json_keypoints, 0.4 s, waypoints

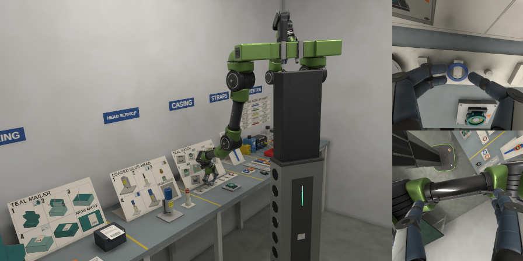R 277 -196 1652, 0 0 -100, 100 0 0, 126, tips 0 -75 146, 12 74 147, -12 74 147. L 484 304 816, 1 -2 -100, 51 -86 2, 34, tips 0 26 130, 12 -25 130, -12 -25 130. Base. Camera -1396 833 1673, 95 -22 -23, -24 -97 -6
{"right": {"points": [277.0, -196.1, 1772.4, 203.6, -196.1, 1652.6, 349.7, -196.1, 1652.1], "thumb": [0.0, -74.8, 145.6], "index": [11.5, 73.6, 146.7], "middle": [-11.5, 73.6, 146.7]}, "left": {"points": [482.7, 306.3, 936.2, 497.9, 280.7, 816.8, 470.2, 327.0, 815.6], "thumb": [0.0, 26.2, 129.5], "index": [11.5, -25.0, 130.3], "middle": [-11.5, -24.9, 130.4]}, "base": [0.0, 0.0, 0.000]}

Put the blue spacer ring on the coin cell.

{"right": {"points": [276.8, -196.7, 1772.3, 203.5, -196.7, 1652.4, 349.6, -196.8, 1652.1]}, "left": {"points": [482.6, 305.8, 932.7, 496.5, 282.4, 813.4, 471.5, 324.1, 812.2], "thumb": [0.0, 22.2, 129.5], "index": [11.5, -21.0, 130.3], "middle": [-11.5, -20.9, 130.4]}, "base": [0.1, -0.3, 0.000]}
